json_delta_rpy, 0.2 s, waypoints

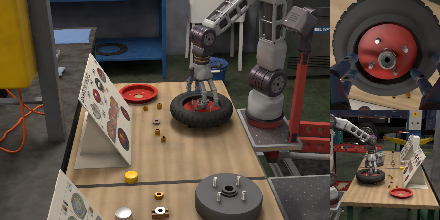R 636 171 102, 1 -1 -100, -34 94 -1, 126, tips 18 -59 147, 18 90 135, -18 60 147, -18 -65 146. Base. Camera 871 1738 866, -5 -89 -46, -100 7 -1

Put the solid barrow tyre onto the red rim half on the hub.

{"arm": {"position": {"x": 28.1, "y": -26.3, "z": 20.0}, "rotation": {"roll": -0.1, "pitch": 0.0, "yaw": 0.4}, "grip": 0.84, "thumb": {"thumb_x": 0.0, "thumb_y": 2.6, "thumb_z": 0.0}, "index": {"index_x": 0.0, "index_y": -30.0, "index_z": 11.0}, "middle": {"middle_x": 0.0, "middle_y": -3.5, "middle_z": 0.0}, "ring": {"ring_x": 0.0, "ring_y": 8.0, "ring_z": 1.0}}, "base": {"forward": 0.0, "left": -0.1, "turn_left": 0.0}}
